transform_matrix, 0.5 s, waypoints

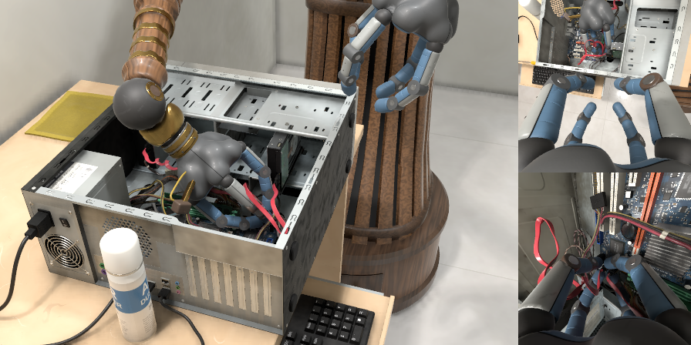R 750 -28 29, -16 64 -76, -70 -61 -37, 17, tips 0 -19 179, 15 -3 178, 0 18 179, -14 3 177. L 685 131 269, 19 -41 -89, -64 -74 21, 56, tips 0 38 179, 38 0 179, 0 -38 179, -38 0 179. Camera 1497 262 719, -74 -29 -60, -34 94 -3
right matrix: 0.697 -0.699 -0.158 0.750 -0.470 -0.612 0.636 -0.028 -0.542 -0.369 -0.755 0.029; gripper: 0.017; thumb: 0.000 -0.019 0.179; index: 0.015 -0.003 0.178; middle: 0.000 0.018 0.179; ring: -0.014 0.003 0.177
left matrix: 0.747 -0.638 0.188 0.685 -0.530 -0.742 -0.411 0.131 0.402 0.208 -0.892 0.269; gripper: 0.056; thumb: 0.000 0.038 0.179; index: 0.038 0.000 0.179; middle: 0.000 -0.038 0.179; ring: -0.038 0.000 0.179

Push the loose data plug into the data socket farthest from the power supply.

right matrix: 0.690 -0.706 -0.159 0.751 -0.477 -0.608 0.635 -0.029 -0.545 -0.362 -0.756 0.034; gripper: 0.016; thumb: 0.000 -0.018 0.179; index: 0.025 0.006 0.181; middle: 0.000 0.017 0.179; ring: -0.029 -0.006 0.182
left matrix: 0.747 -0.638 0.187 0.685 -0.529 -0.741 -0.413 0.131 0.402 0.209 -0.891 0.269; middle: 0.000 -0.037 0.179
